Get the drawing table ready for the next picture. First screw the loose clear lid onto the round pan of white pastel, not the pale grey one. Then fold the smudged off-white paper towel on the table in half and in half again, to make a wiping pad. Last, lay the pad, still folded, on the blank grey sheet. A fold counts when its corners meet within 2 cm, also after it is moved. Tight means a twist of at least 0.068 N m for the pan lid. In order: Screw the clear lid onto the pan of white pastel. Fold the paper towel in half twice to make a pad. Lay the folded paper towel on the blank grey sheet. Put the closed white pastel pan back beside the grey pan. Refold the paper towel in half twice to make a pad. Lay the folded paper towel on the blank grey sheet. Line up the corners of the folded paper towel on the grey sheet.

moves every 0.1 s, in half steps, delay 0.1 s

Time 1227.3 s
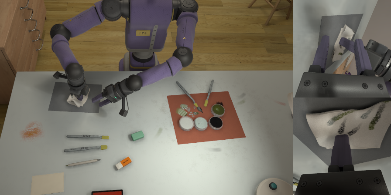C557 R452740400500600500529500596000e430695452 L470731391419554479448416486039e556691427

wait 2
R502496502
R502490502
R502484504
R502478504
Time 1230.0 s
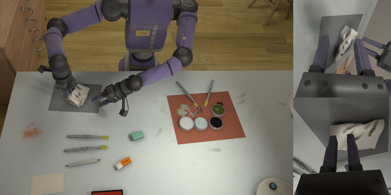C557 R443729398501600500527499596000e429691453 L470731390419554479448416486039e557690427

R521516488
R508522499
R502520502500500500500
R502518502
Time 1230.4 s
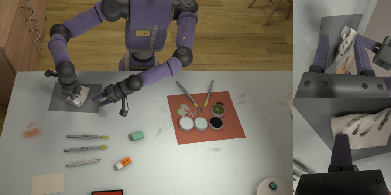C557 R445734397500600500529500596000e430693451 L470731391419554479448416486039e557690427

R502516502
R502516504
R502516504
R502514502
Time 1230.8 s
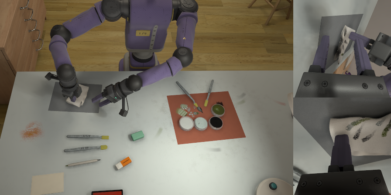C557 R445738396500600500529500596000e430695451 L470731391419554479448416486039e557690427

R502510502
R502508504
hold
hold
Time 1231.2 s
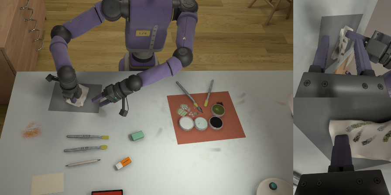C557 R445740396500600500529500596000e430695451 L470731391419554479448416486039e557690427

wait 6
R502496502
R502490502
R504484504
R504478504
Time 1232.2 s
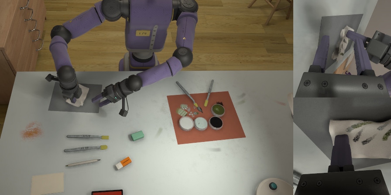C557 R445739396500600500529500596000e431695451 L470731391419554479448416486039e557690427

R502474502
R502474502
R502474504
R497470506500500500520
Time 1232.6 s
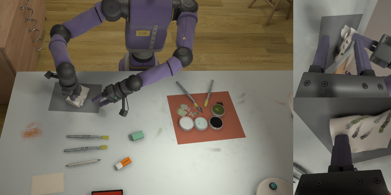C557 R446733396500600500529500596000e430693451 L470731390419554479448416486039e557690427

R487474515500496498500
R474482526498490496540
R461490537499486494540
R454496540499486492540
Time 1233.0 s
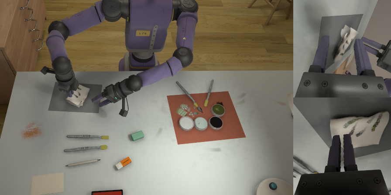C557 R441729400502600499524500597019e426689457 L470731391419554479448416486039e557690427

R463498535499488494540
R474498526498490496500
R487498513
R497498506
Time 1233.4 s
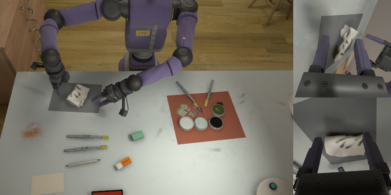C557 R433729406507600499516500599066e424684463 L470731391419554479448416486039e557690427

hold
hold
R514498497500502502490
R529500490500506502470
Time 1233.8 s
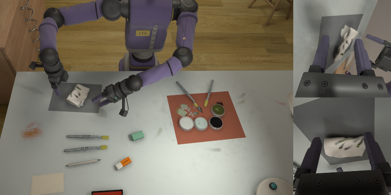C557 R434729406506600499516500599066e424685463 L470731391419554479448416486039e557690427

R546500482500508504500
R556500477501510506463e520526456
R559500473501510506500e527526446
R559500473502510504475
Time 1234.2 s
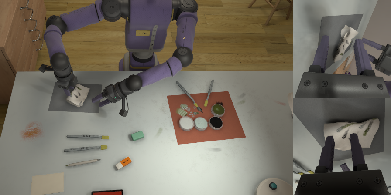C557 R445729400503600500523500597017e428690454 L470731390419554479448416486039e557690427

R554502477500510504500
R546506482500508504500
R529516490
R512522497500502500500
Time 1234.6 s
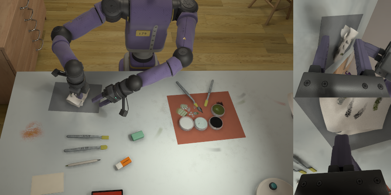C557 R455731396500600500529500596000e433694447 L470731390419554479448416486039e557690427

R504522502
R502518504
R502516504
R502516502
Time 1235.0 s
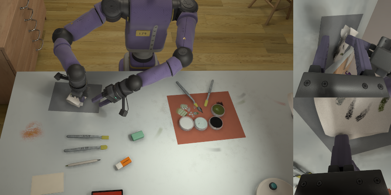C557 R455736396500600500530500596000e433695447 L470731391419554479448416486039e557690427

R502516502
R502514504
R502510504
R502506502
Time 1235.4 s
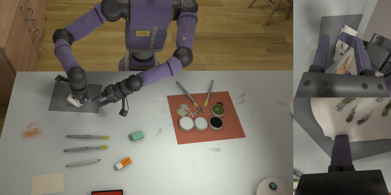C557 R455740396500600500530500596000e433696448 L470731391419554479448416486039e557690427

R502504502
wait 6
R502500502
R502496502
R502490502
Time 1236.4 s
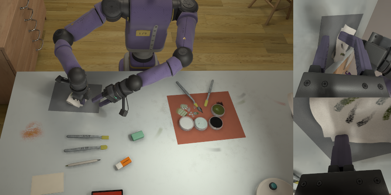C557 R455740395500600500530500596000e433697447 L470731391419554479448416486039e556691427

R502482504
R502478504
R502476502
R502474502
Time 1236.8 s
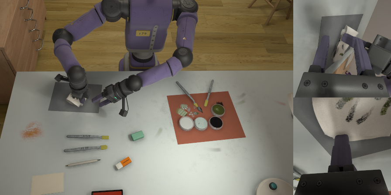C557 R455736396500600500529500596000e433695447 L470731390419554479448416486039e557690427

R500472504
R496470506500500500517
R481476514498496498500
R462484523498492498536
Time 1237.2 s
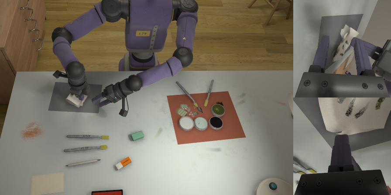C557 R454730396501600500529500596000e431693448 L470731390419554479448416486039e557690427

R451492528500490496500
R445496529499490494540
R443498533498490496530
R445496531498490496525
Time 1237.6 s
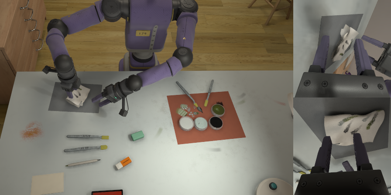C557 R442729402504600499522500598048e426687458 L470731391419554479448416486039e557690427

R458496524500492496500
R470498520500494498500
R485498513
hold
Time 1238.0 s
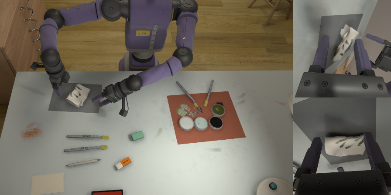C557 R433729406507600499516500599066e423684463 L470731391419554479448416486039e557690427

hold
hold
hold
R516500499500502502490
R533500495500504502470
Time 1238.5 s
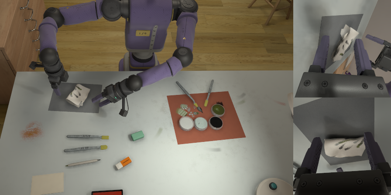C557 R433729406507600499516500599066e424684463 L470731391419554479448416486039e557690427

R547498488500508504500
R559498485502510504460
R564500483502510504473
R564500483501512506471
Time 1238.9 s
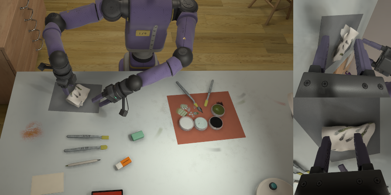C557 R444729403504600500522500597021e427689456 L470731391419554479448416486039e557690427

R557504487500510504500
R547508490500508502500
R529516494500504502500
R512522499
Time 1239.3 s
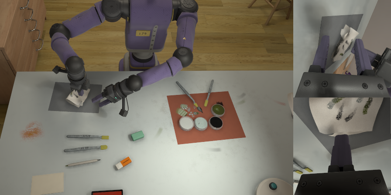C557 R456731400500600500529500596000e431694449 L470731390419554479448416486039e557690427

R504522502
R502518504
R502516504
R502516502
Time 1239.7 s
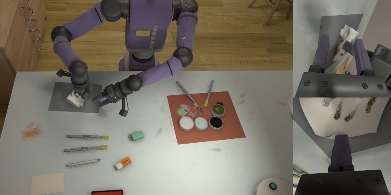C557 R456736399500600500529500596000e431695450 L470731391419554479448416486039e557690427

R502516502
R502514502
R502510502
R500506504
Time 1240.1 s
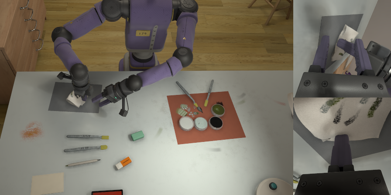C557 R456739399500600500529500596000e431696450 L470731391419554479448416486039e557690427

hold
R502500502
hold
hold
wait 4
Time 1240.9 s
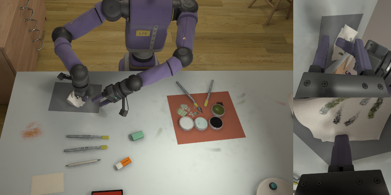C557 R456740399500600500529500596000e431696450 L470731391419554479448416486039e557690427

R502494504
R502488504
R502482502
R502476502
R502476502
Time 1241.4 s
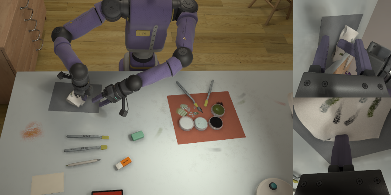C557 R456737399500600500529500596000e431695450 L470731390419554479448416486039e557690427

R500478504
R492482505
R484488505
R482498504
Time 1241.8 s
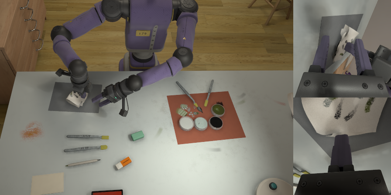C557 R455733400500600500529500596000e430694450 L470731390419554479448416486039e557690427

R486506505
R494512505
R500516504
R502516502
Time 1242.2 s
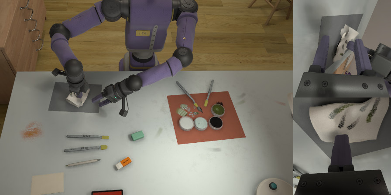C557 R452735400500600500529500596000e430694452 L470731391419554479448416486039e557690427

R502516502
R502516502
R502514504
R502508504
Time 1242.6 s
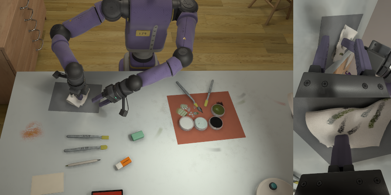C557 R452739400500600500529500596000e430695452 L470731391419554479448416486039e557690427

R502502502
R502502502
hold
hold
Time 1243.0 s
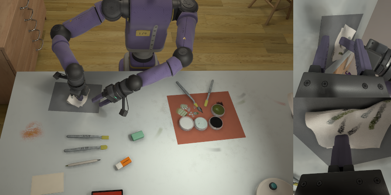C557 R452740400500600500529500596000e430695452 L470731391419554479448416486039e557690427

hold
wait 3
R502498504
R502492504
R502486502
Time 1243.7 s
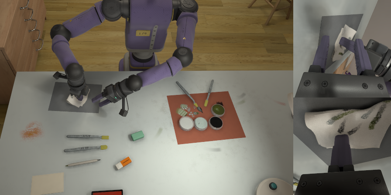C557 R452739400500600500529500596000e430695452 L470731391419554479448416486039e557691427

R502478502
R502476502
R502474504
R502474504500500500510
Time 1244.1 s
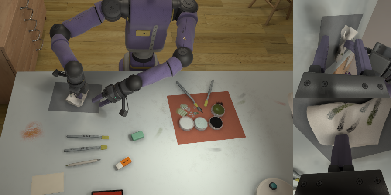C557 R452734400500600500529500596000e430694452 L470731391419554479448416486039e557690427

R496472506500500500508
R485472507500498498530
R465480513500492496500
R450490520498488496540
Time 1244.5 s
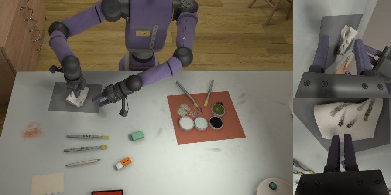C557 R448729401502600500526500596019e428691454 L470731390419554479448416486039e557690427

R442496525499488494535
R442496525499488494533
R454496520498490496500
R469498513498492498500
